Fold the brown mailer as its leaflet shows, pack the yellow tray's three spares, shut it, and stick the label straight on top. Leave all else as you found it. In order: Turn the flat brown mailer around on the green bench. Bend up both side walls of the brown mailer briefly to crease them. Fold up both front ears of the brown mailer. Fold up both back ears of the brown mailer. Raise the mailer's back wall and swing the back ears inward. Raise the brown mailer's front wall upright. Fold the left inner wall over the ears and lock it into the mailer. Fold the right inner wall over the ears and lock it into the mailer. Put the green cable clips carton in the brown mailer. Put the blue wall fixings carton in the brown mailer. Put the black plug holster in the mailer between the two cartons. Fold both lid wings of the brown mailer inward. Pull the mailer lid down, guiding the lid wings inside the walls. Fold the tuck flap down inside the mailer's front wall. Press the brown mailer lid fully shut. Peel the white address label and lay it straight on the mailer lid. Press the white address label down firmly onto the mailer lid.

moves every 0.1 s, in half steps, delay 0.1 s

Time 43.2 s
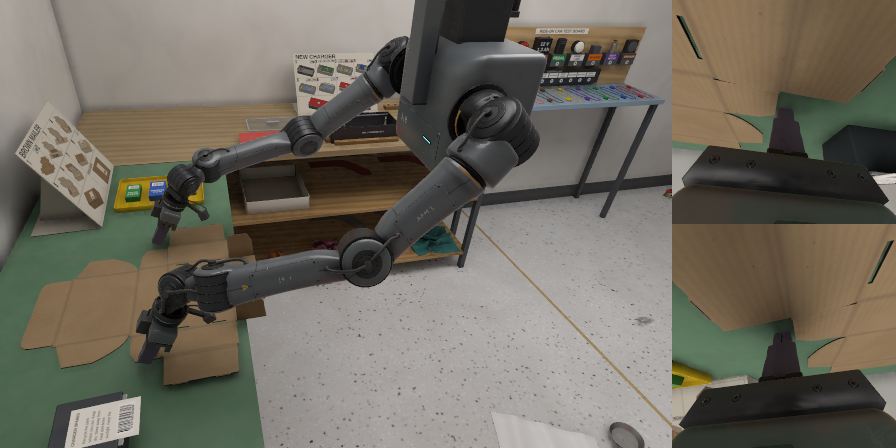C534 R376703507455588488526500403000e479635552 L404703404455588488526500403000e516635414

R502516494 L499516504
R502506492 L498508506
R502502492 L497504510
R503502490 L497504512
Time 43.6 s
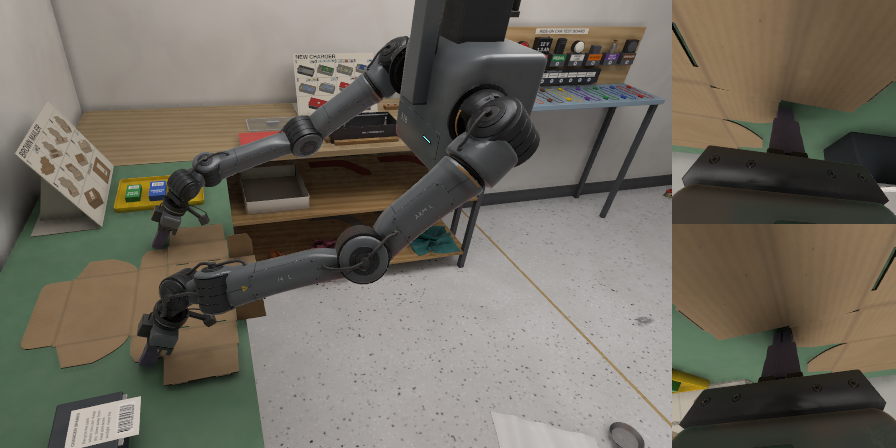C534 R376706506455588488526500403000e479634550 L403706404455588487526499404000e515634416

L497502510
R502498494 L497500510
R502488494 L497490510
R502476492 L497476512
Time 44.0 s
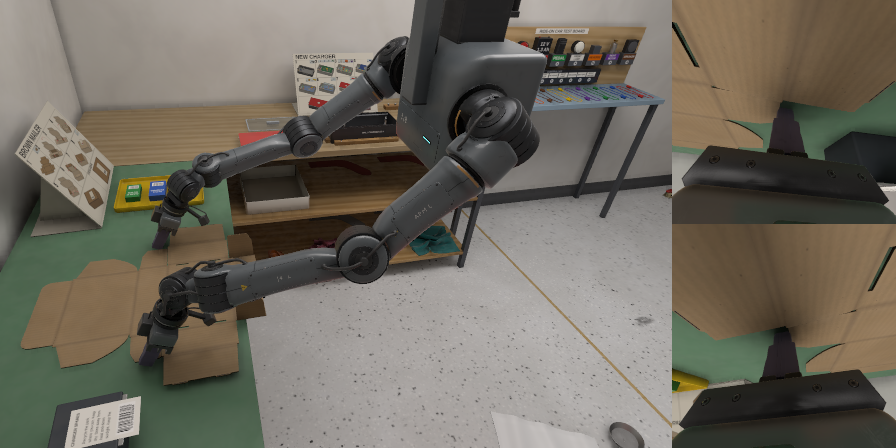C534 R376705505455588488525500403000e479634550 L403705405455588487526499404000e515634416

R503466488 L496464514
R505460483 L495460517
R506460477 L494460523
R506464477 L494464523
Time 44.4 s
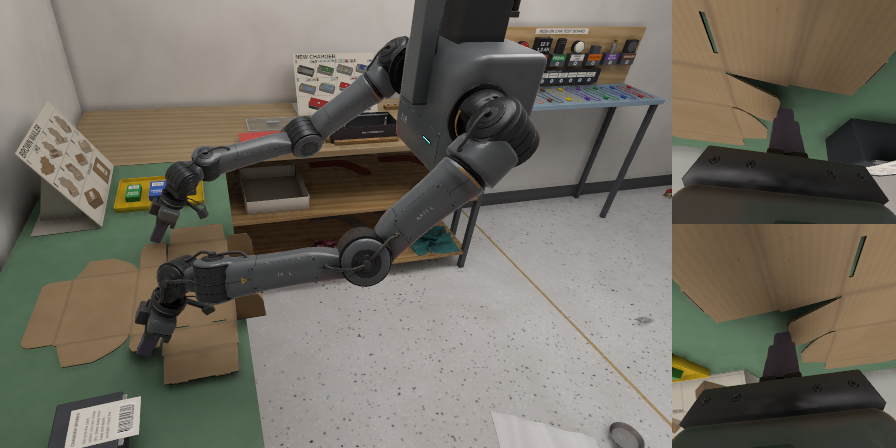C534 R377698504455588489525501403000e479635551 L403698407455588487526499404000e516635415

R505474489 L497474512
R500490506 L502490494e498494491
R494518521 L506516479502500501500
R491540527 L505540472
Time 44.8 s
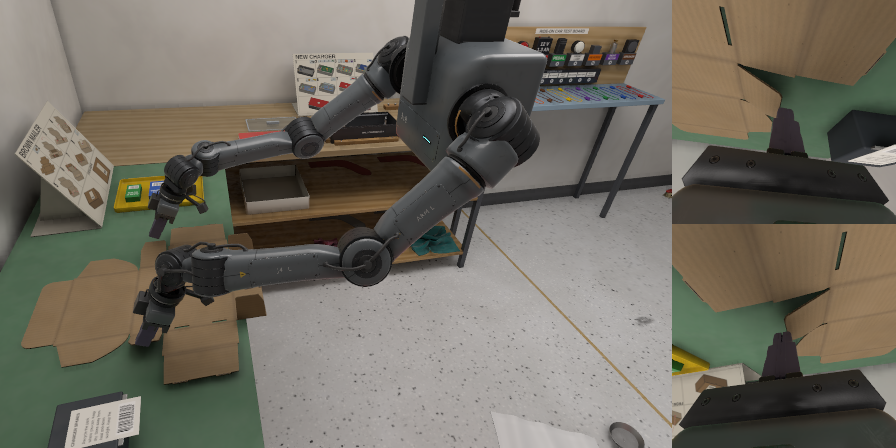C534 R377695504455588488526500403000e480635552 L403695406455588488526500403000e516634414

R495552519 L507556481
R499550510 L504552493
R500532500 L500532500
R502510494 L497508505
